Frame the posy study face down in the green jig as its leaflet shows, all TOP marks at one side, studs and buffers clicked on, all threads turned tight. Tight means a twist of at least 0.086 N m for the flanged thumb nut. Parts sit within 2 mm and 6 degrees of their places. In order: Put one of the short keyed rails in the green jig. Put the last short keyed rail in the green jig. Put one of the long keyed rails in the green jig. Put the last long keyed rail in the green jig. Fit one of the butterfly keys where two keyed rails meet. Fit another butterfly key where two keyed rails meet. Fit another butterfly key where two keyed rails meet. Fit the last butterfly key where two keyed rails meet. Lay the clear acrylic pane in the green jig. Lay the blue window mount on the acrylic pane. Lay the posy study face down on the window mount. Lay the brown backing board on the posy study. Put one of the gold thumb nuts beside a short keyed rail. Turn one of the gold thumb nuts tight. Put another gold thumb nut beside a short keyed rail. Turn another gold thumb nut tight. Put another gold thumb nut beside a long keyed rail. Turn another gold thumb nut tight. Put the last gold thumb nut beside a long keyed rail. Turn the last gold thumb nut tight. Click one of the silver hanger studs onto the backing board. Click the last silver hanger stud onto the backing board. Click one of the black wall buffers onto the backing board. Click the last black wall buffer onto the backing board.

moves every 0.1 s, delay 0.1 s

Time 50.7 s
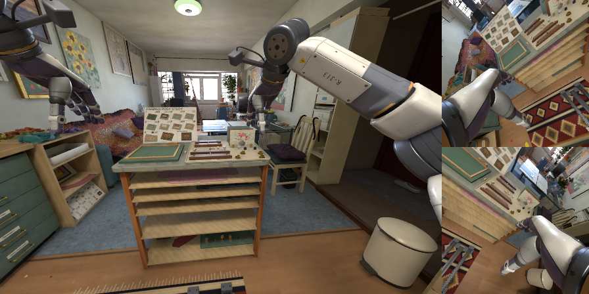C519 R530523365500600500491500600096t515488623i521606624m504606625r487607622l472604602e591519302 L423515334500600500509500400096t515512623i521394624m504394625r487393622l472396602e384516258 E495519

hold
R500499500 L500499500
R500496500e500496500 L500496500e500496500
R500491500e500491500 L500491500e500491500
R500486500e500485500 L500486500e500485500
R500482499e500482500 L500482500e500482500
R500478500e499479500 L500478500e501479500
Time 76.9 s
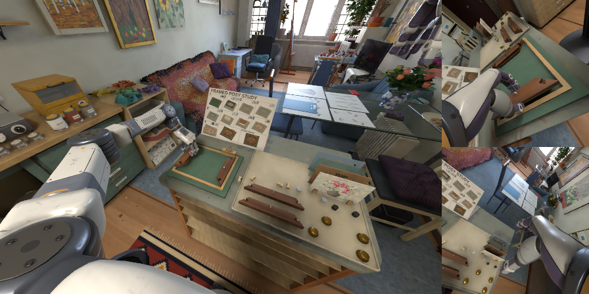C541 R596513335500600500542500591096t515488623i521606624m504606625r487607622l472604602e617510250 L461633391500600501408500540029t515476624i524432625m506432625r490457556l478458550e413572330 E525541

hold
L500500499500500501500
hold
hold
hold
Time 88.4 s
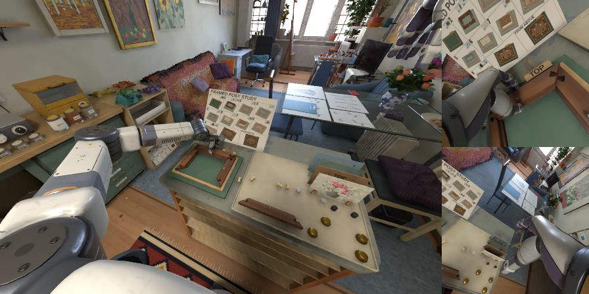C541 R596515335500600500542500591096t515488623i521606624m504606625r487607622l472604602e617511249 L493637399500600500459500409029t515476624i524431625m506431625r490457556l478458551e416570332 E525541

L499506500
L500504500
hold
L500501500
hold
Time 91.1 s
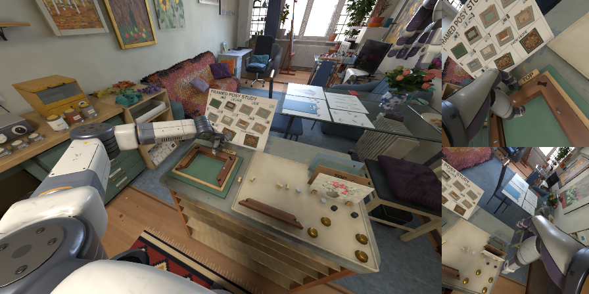C541 R596514335500600500542500591096t515488623i521606624m504606625r487607622l472604602e617510249 L501627388500600500459500409047t515484624i524422625m507423625r490460566l478461559e415568332 E525541

L542500444e521506509
L542500444e529507511
L542500444
L541500444
L541500444
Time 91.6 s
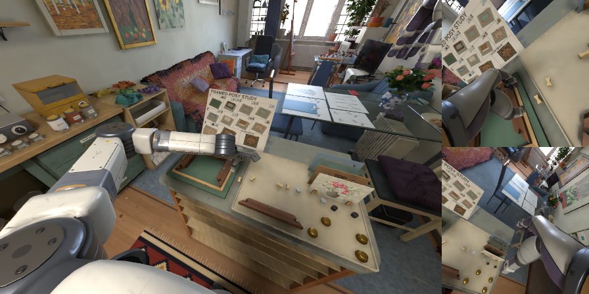C541 R596514335500600500542500591096t515488623i521606624m504606625r487607622l472604602e617510249 L522627359500600500459500409047t515484624i524422625m507422625r490460566l478461559e426570336 E525541

L542500444500500500500e551509509
L542500443
L541500445
L538503449
L533506456e550512494
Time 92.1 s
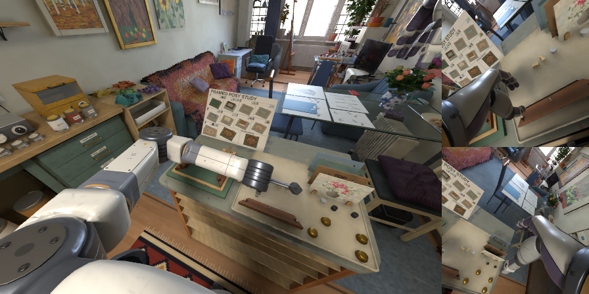C541 R596514335500600500542500591096t515488623i521606624m504606625r487607622l472604602e617510249 L543627331500600500459500409047t515484624i524422625m507422625r490460566l478461559e452576340 E525541

L522512469e535509494
L512516483
L505516493
L502511498
L500506500
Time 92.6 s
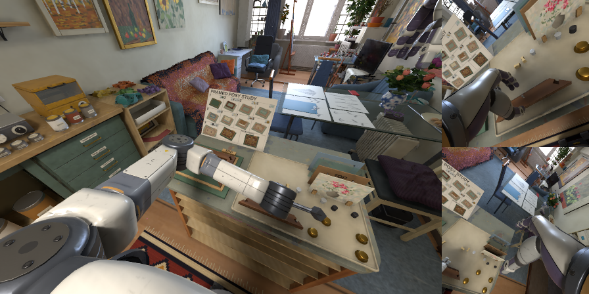C541 R596514335500600500542500591096t515488623i521606624m504606625r487607622l472604602e617510249 L552633319500600500459500409047t515484624i524422625m507422625r490460566l478461559e468582337 E525541

hold
hold
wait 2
L500505501
L500510500
L499516500
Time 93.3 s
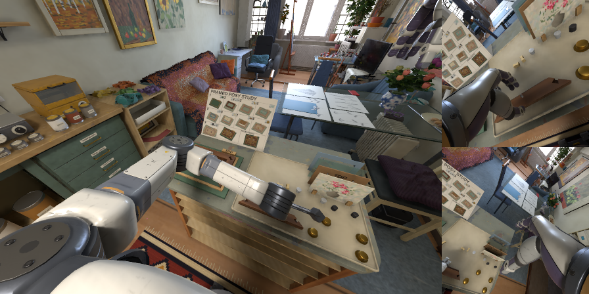C541 R596514335500600500542500591096t515488623i521606624m504606625r487607622l472604602e617510249 L552635319500600500459500409047t515484624i524422625m507422625r490460566l478461559e468583336 E525541

L500519500500501500500t500495500i500505500m500505500
L500516500
L500511500t500495500i500505500m500505500
L500505500t500495500i500505500m500505500
Lt500496500i500504500m500505500
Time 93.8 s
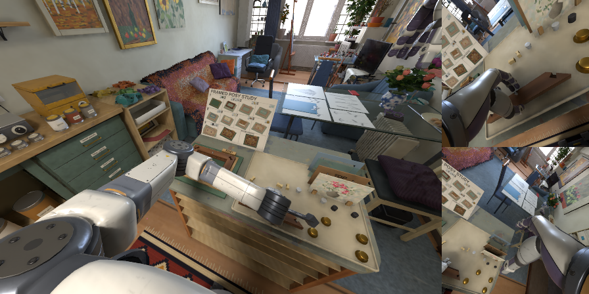C541 R596514335500600500542500591096t515488623i521606624m504606625r487607622l472604602e617510249 L552642319500600500458500409038t515480625i524427625m507427625r490460566l478461559e467587335 E525541

Lt500499500i500504500m500505500
Lt500501500i500502500m500505500
Lt501491498i499503499m500503499r500500499
Lt502481495i499506498m499506497r500500497l501500497
Lt502474493i499509498m499509496
Lt502477493i499510497r500500497
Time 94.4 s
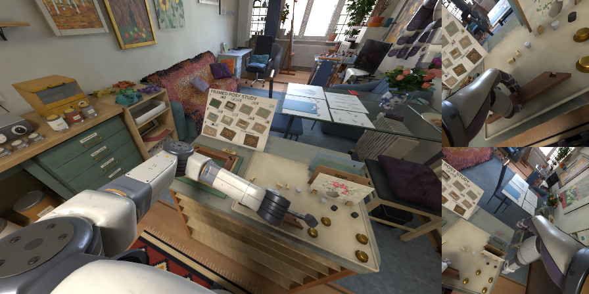C541 R596514335500600500542500591096t515488623i521606624m504606625r487607622l472604602e617510249 L552643319500600500458500409031t515477624i524431625m507431625r490460565l479461559e467587335 E525541

Lt502478494i499511497m500511496r500500497l501500498
Ll501500498
Lr500500497l500500498
L500496500l500500498
L500490500r500499497l500500498
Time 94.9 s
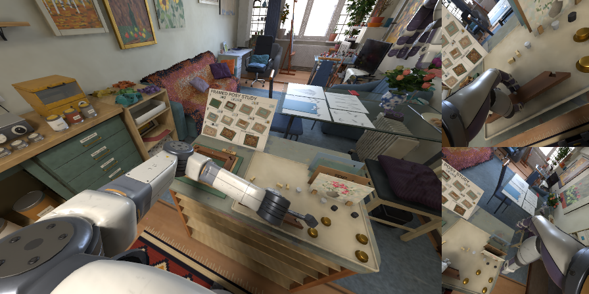C541 R596514335500600500542500591096t515488623i521606624m504606625r487607622l472604602e617510249 L552643319500600500458500409029t515476624i524431625m507431625r490460560l479460554e467587335 E525541

L499480501e501487504
L498470502r500499498l500499498e500482506
L493465510e492480508
L486470521e479481509
L475480534r499499499l500499499e464483508
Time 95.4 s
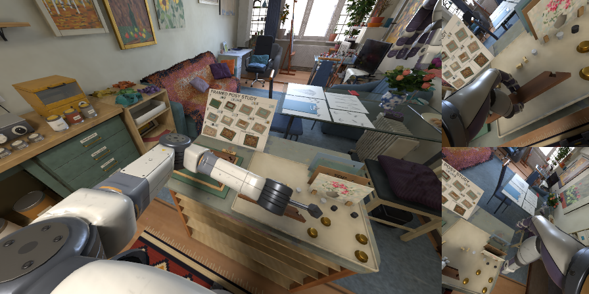C541 R596515335500600500542500591096t515488623i521606624m504606625r487607622l472604602e617510249 L550631322500600500458500409029t515476624i524431625m507431625r490459557l478460552e466581337 E525541

L466490546e450484506
L459496551e441486502
L454499549e439489496
L448499544500499500500e438489491
L444500537e437489486
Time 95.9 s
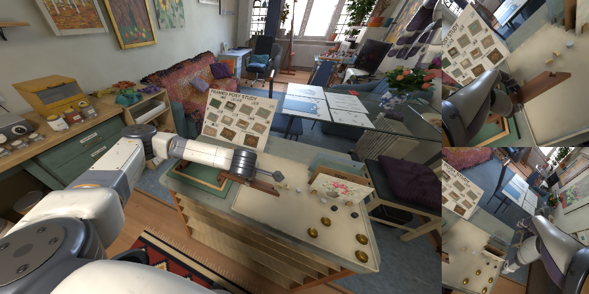C541 R596515335500600500542500591096t515488623i521606624m504606625r487607622l472604602e617511249 L530627345500600500458500409029t515476624i524431625m507431625r490458556l478459551e441574339 E525541

L441499531e437487481
L438499525
L435500519
L433500512
L436501508
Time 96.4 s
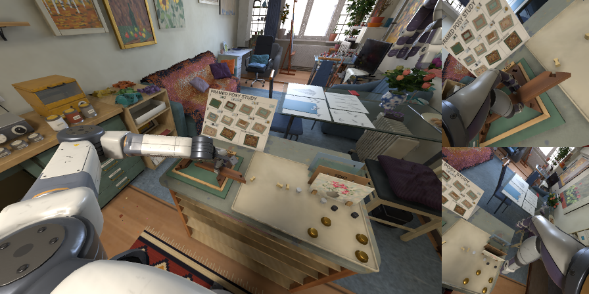C541 R596514335500600500542500591096t515488623i521606624m504606625r487607622l472604602e617510249 L499627358500600500459500409029t515476624i524431625m507431625r490458556l478459551e409568328 E525541

L444504505
L457510503
L474515502
L488516502
L496513501
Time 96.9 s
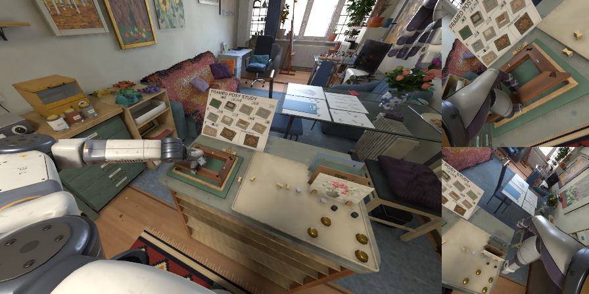C541 R596514335500600500542500591096t515488623i521606624m504606625r487607622l472604602e617510249 L477631361500600500459500409029t515476624i524431625m507431625r490458556l478459551e390563312 E525541

L500508500
hold
hold
hold
hold
hold
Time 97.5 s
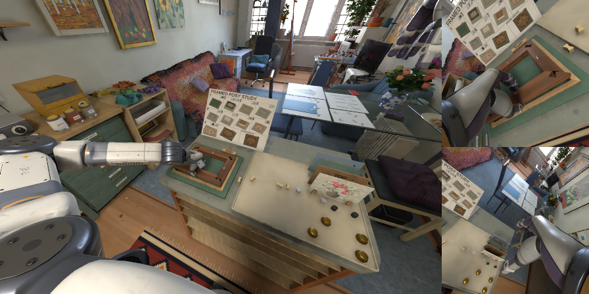C541 R596514335500600500542500591096t515488623i521606624m504606625r487607622l472604602e617510249 L476634361500600500459500409029t515476624i524431625m507431625r490458556l478459551e389564312 E525541

L499503500
L499506500
L499508501
L500508501500501500500
L501508501
L501507501
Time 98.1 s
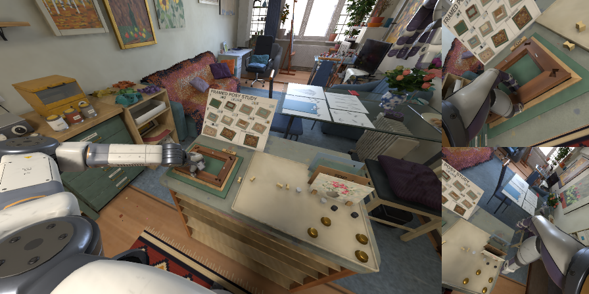C541 R596514335500600500542500591096t515488623i521606624m504606625r487607622l472604602e617510249 L476637361500600500459500409029t515476624i524431625m507431625r490458556l478459551e390565312 E525541

L500506501e503499503
L500505500
hold
L500501500
hold
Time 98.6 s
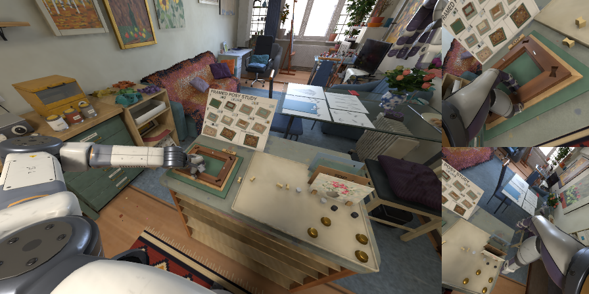C541 R596514335500600500542500591096t515488623i521606624m504606625r487607622l472604602e617510249 L476640361500600500458500409029t515476624i524431625m507431625r490458556l478459551e391565313 E525541

hold
Lt501483496i499508498m499508497r500499499
Lt500494499i500503499m500503499r500499500
Lt500501500i500499500m500499500r500501500
Lt500503500i500497500m500497500r500501500
Lt500504500i500495500m500495500
Lt500505500i500494500m500494500r500501504l500501504
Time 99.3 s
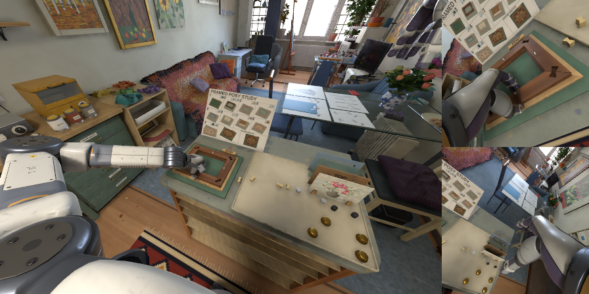C541 R596514335500600500542500591096t515488623i521606624m504606625r487607622l472604602e617510249 L476640361500600500458500409034t515478624i524430625m507430625r490458556l478459551e391565313 E525541

Ll500501503
Lt500502500r500501507l501502506
Ll500500503
Lr500500504l500500503
Ll500500502
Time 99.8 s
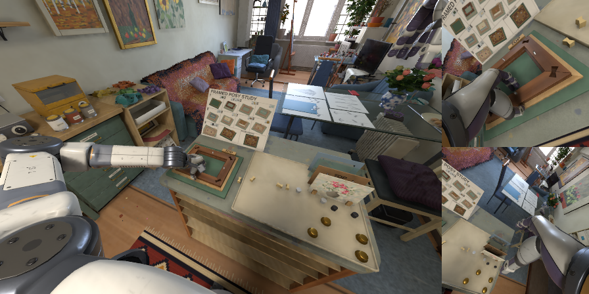C541 R596514335500600500542500591096t515488623i521606624m504606625r487607622l472604602e617510249 L476640361500600500458500409044t515483624i524424625m507424625r490460563l478461557e391565313 E525541

Lr500500502l501501503
L500499500l501500501
L500494500l501500501
L501488500
L504479499
L510473499t500496500i500504500m500504500
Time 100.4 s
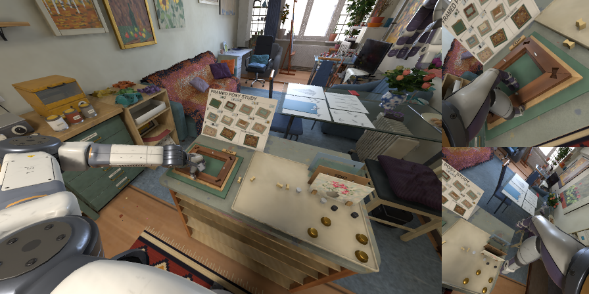C541 R596514335500600500542500591096t515488623i521606624m504606625r487607622l472604602e617510249 L476638361500600500458500409044t515483624i524424625m507424625r490460566l479461559e390564313 E525541

L524476499500499500500t501494499i499502500m499503499
L538485498500498500500t500496500i500503500m500503500
L553494497500498500500t500493499i499502500m500503499r500500499l500500499
L561501497500498500500t500500501i500501501m500501501r500500501l500501500e552513539
L566504496500498500500t500494499i500503500m500503500r500500499l500500499e559514538
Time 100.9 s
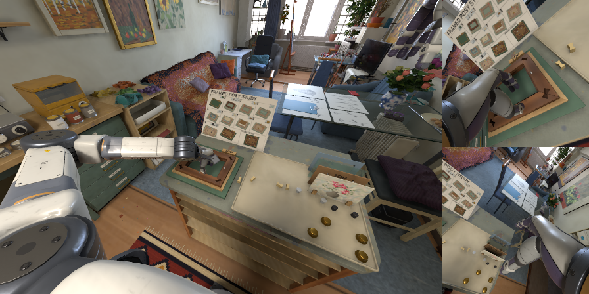C541 R596514335500600500542500591096t515488623i521606624m504606625r487607622l472604602e617510249 L491628360500600500460500408035t515477624i524427625m507428625r490460566l479461559e400566322 E525541

L565504495500498500500t500503500i501500500m500499500r500500501l500500501e563512533
L558507495500498500500t500503500m500499500
L548510496i500499500
L531515498501499500500
L516517499
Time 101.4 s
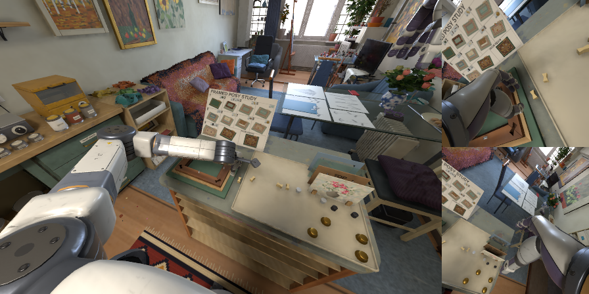C541 R596514335500600500542500591096t515488623i521606624m504606625r487607622l472604602e617510249 L519631358500600500463500407035t515478624i524428625m506428625r490460566l479461560e428573336 E525541

L506515499
L502511500
hold
L500501500
hold
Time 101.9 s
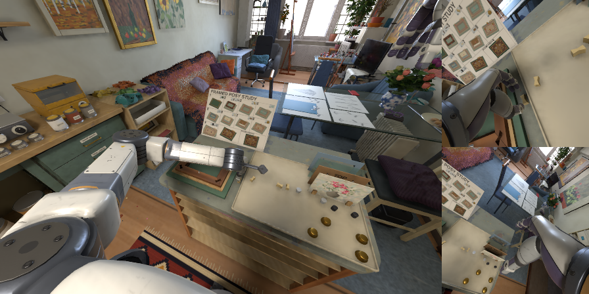C541 R596514335500600500542500591096t515488623i521606624m504606625r487607622l472604602e617510249 L526638358500600500464500407036t515479624i524428625m506428625r490460567l478461560e434577337 E525541

hold
hold
L500504500
L500509500
L500515499
L499517500t500495500i500504500m500505500
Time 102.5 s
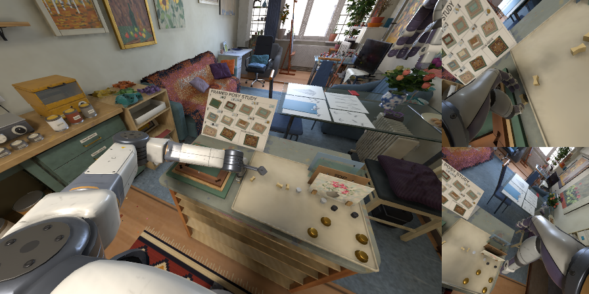C541 R596514335500600500542500591096t515488623i521606624m504606625r487607622l472604602e617510249 L526640358500600500463500407036t515479624i524428625m506428625r490460567l478461560e434578337 E525541

L499514500
L500509500i500504500m500505500e501501500
L500505500t500496500i500504500m500505500
Li500504500m500505500
Lt500497500i500504500m500505500
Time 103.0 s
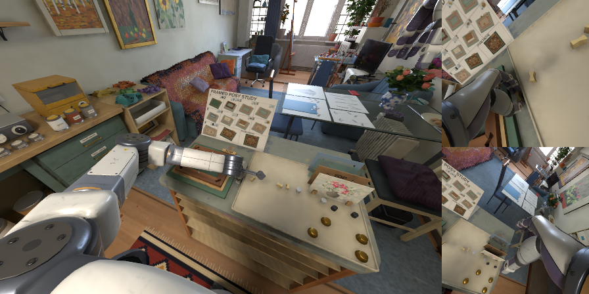C541 R596514335500600500542500591096t515488623i521606624m504606625r487607622l472604602e617510249 L526645358500600500463500407024t515473624i524433625m506435625r490460567l478461560e434580336 E525541

Lt500502500i500505500m500499500
Li500503500m500499500
Lt500494499i499501500m500503499r500500499l500500499
Lt501487497i499502499m500506498r500500497l501500497
Lt502484496i499504498m500507497
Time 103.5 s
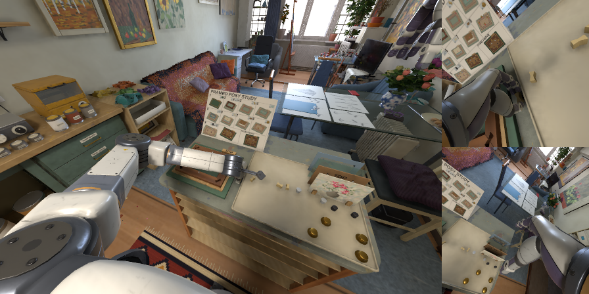C541 R596514335500600500542500591096t515488623i521606624m504606625r487607622l472604602e617510249 L526645358500600500463500407022t515474624i524436626m506436625r490460566l478461559e434580336 E525541

Lt501491498i500503498m500505498r500500497l501499497
Li500504499r500500497l501500497
Lr500500497l501500498
L500496500r500500497l500500498
L500490500
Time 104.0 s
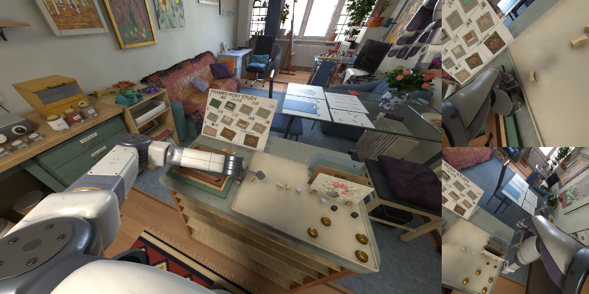C541 R596514335500600500542500591096t515488623i521606624m504606625r487607622l472604602e617510249 L526645358500600500463500407021t515472624i524436625m507436625r490460561l479461555e434580336 E525541

L500479501r500499497l500500498
L499467502
L495463509499503500500r500499498l500499498
L489468521499507500500e483478500
L480478537500511500500r500499498e475480496
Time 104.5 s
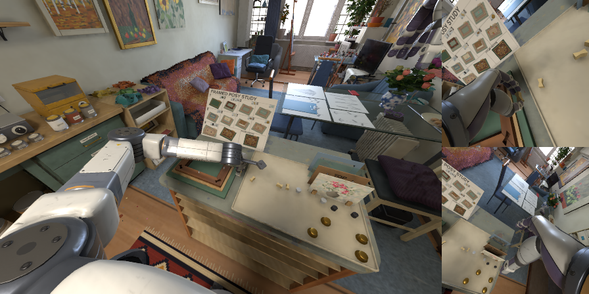C541 R596514335500600500542500591096t515488623i521606624m504606625r487607622l472604602e617510249 L525633359500600500462500407021t515472624i524436625m507436625r490459558l479460553e432575337 E525541

L472489551500514500500e471483493
L465496559500517500500t500491498i499504499r499499499l500499499e471487491
L461498559500519500500t500490497m499506498r499499499e475490491
L456498555500520499500t501488497i499505498r500498499e478492491
L452498549500521499500
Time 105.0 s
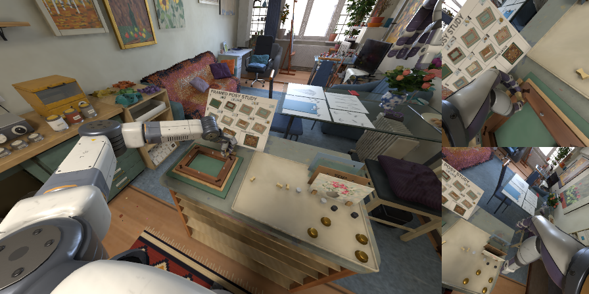C541 R596515335500600500542500591096t515488623i521606624m504606625r487607622l472604602e617511249 L510627384499600500440499420021t515472624i524436625m507436625r490458556l478459551e419567334 E525541

L449498542501521500500
L445498534501522500500
L444500526501522500500
L446503519500521499500
L454508513500517500500
